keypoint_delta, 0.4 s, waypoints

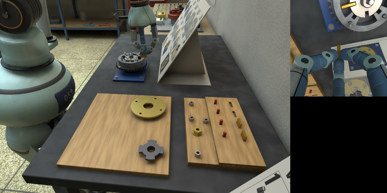R -7 268 678, 9 100 -1, 75 -6 66, 3, tips 0 -9 147, 9 5 147, -8 5 146. Base. Camera 1246, -2 57 82, 100 3 0

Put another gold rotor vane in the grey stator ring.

R478517562508499501495500501t500504499i496496497m502498498 B499500500
